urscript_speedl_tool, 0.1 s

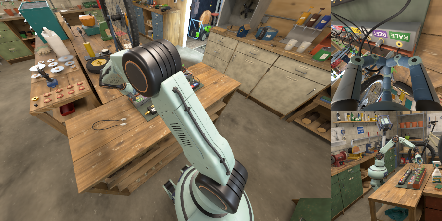R -204 502 573, 24 78 58, -96 27 3, 1, tips 0 -9 133, 5 3 131, -8 6 133. Base. Camera 1511, 0 78 63, 100 0 0

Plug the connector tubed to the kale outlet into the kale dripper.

speedl(in_tool([0.038, 0.032, 0.051, 0.00, 0.00, 0.00]), a=5)
rq_move(255)
set_thumb([0.000, 0.000, 0.000])
set_index([0.000, 0.000, 0.000])
set_middle([0.000, 0.000, 0.000])
set_base([0.000, 0.000, 0.00])
